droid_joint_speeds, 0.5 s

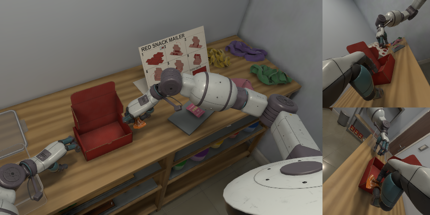R joints 90 43 -66 103 82 -61 -33, 736 -61 132, 24 -1 -97, 13 99 2, 12, tips 25 35 133, 26 80 135, 9 55 92. L joints 68 63 -53 98 127 -39 -66, 723 242 86, 22 -45 -86, -38 77 -51, 57, tips 22 -19 153, 30 -97 154, 6 -97 154. Torso joints 461. Base. Camera 115 306 1034, 52 -41 -75, -53 -84 10

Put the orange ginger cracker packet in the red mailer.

[0.08, -0.42, -0.12, -0.22, -0.24, 0.01, 0.24, 0.90, 0.000, 0.000, 0.000, 0.000, 0.000, 0.000, 0.000, 0.000, 0.000, 0.00, 0.00, 0.00, 0.00, 0.00, 0.00, 0.00, 0.52, 0.000, 0.000, 0.000, 0.000, 0.000, 0.000, 0.000, 0.000, 0.000, 0.000, 0.000, 0.000, 0.000]
